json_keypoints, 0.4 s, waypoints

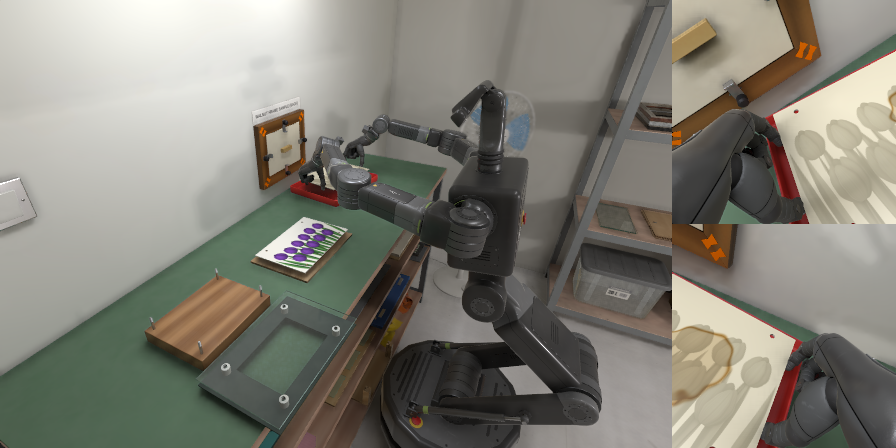R 648 -413 58, 2 22 -97, 99 -11 -1, 46, tips 13 5 124, 14 88 125, 7 44 72, -10 40 64, -21 39 58. L 681 -134 58, -3 -22 -98, -99 10 1, 44, tips 12 -6 124, 15 -88 125, 6 -44 73, -10 -40 64, -22 -39 58. Base. Camera -22 1012 652, 40 -77 -50, -88 -47 1
{"right": {"points": [646.1, -439.4, 174.6, 615.4, -409.0, 58.0, 680.8, -416.5, 57.3], "thumb": [13.3, 5.0, 124.4], "index": [14.1, 87.6, 124.9], "middle": [6.5, 43.8, 72.2], "ring": [-9.7, 40.2, 64.4], "little": [-21.3, 39.3, 58.3]}, "left": {"points": [684.3, -107.8, 174.6, 648.8, -130.5, 57.8, 712.8, -137.3, 57.3], "thumb": [12.5, -6.4, 124.0], "index": [14.5, -87.8, 125.0], "middle": [6.2, -43.7, 72.7], "ring": [-9.6, -40.3, 64.3], "little": [-21.5, -38.9, 58.4]}, "base": [0.0, 0.0, 0.000]}

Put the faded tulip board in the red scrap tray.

{"right": {"points": [646.9, -437.0, 162.6, 616.6, -406.4, 45.9, 681.3, -413.6, 45.4], "thumb": [15.3, 5.0, 124.5], "index": [15.3, 86.4, 125.2], "middle": [6.5, 43.8, 72.1], "ring": [-9.6, 40.4, 65.1], "little": [-21.5, 39.4, 58.5]}, "left": {"points": [682.5, -107.9, 160.4, 646.9, -131.9, 43.8, 711.2, -137.8, 43.3], "thumb": [15.9, -7.0, 124.4], "index": [15.4, -87.1, 125.1], "middle": [6.1, -43.9, 73.8], "ring": [-9.7, -40.3, 64.6], "little": [-21.2, -38.9, 58.6]}, "base": [0.0, -0.1, 0.000]}
